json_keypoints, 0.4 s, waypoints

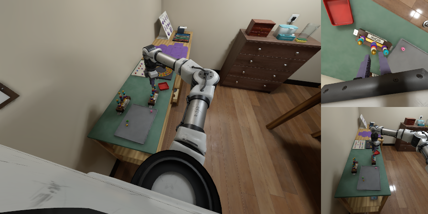R 812 231 159, 0 0 -100, -78 -62 0, 22. Base. Camera 243 19 661, 60 16 -79, 25 -97 0
{"arm": {"points": [812.5, 230.6, 279.3, 828.6, 243.5, 159.2, 796.1, 217.6, 159.3]}, "base": [0.0, 0.0, 0.000]}

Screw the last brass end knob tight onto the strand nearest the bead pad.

{"arm": {"points": [734.2, 257.6, 285.1, 742.1, 276.8, 165.1, 726.4, 238.3, 165.1]}, "base": [-0.2, 0.1, 0.000]}
